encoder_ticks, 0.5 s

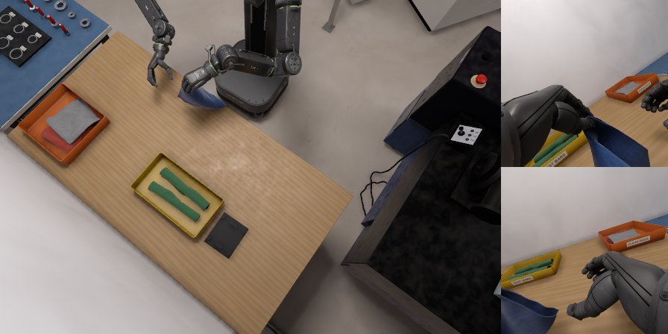R joints 79 37 -90 102 20 -47 142, 638 -30 951, 40 75 -53, 88 -47 0, 56, tips 12 5 104, 18 74 105, 3 73 105, -11 74 102, -23 74 92. L joints 54 33 -34 102 45 -57 29, 641 110 1037, 40 -40 -82, -83 23 -51, 0, tips 14 -34 105, 19 -44 106, 3 -39 106, -10 -38 102, -24 -40 92. Torso joints 652. Base. Camera 1031 669 2095, -24 -16 -96, -55 83 0
2952,2471,1023,3207,2278,1508,3660,56,12,5,104,18,74,105,3,73,105,-11,74,102,-23,74,92,2658,2428,1663,3207,2561,1396,2382,0,14,-34,105,19,-44,106,3,-39,106,-10,-38,102,-24,-40,92,652,0,0,2048

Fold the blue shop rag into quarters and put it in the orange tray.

2952,2472,1023,3208,2278,1508,3660,56,12,5,104,18,74,105,3,74,105,-10,74,102,-23,76,92,2758,2387,1651,3056,2726,1357,2268,0,19,-72,80,15,-20,93,5,-27,98,-10,-38,102,-23,-41,92,652,0,0,2048
